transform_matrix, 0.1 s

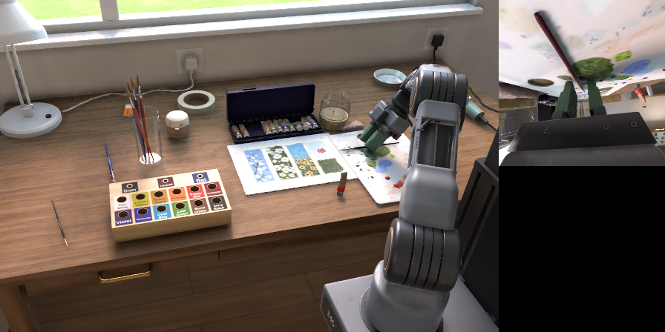R -107 -495 27, 60 3 -80, -2 100 2, 20. Base. Camera 525 496 794, -23 -76 -61, -96 27 3
matrix: -0.798 -0.023 0.602 -0.107 -0.008 1.000 0.027 -0.495 -0.602 0.017 -0.798 0.027; gripper: 0.020
base: 0.000 0.000 0.000

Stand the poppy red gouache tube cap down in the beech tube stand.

matrix: -0.812 -0.102 0.575 -0.100 -0.074 0.995 0.072 -0.488 -0.579 0.016 -0.815 0.048; gripper: 0.032
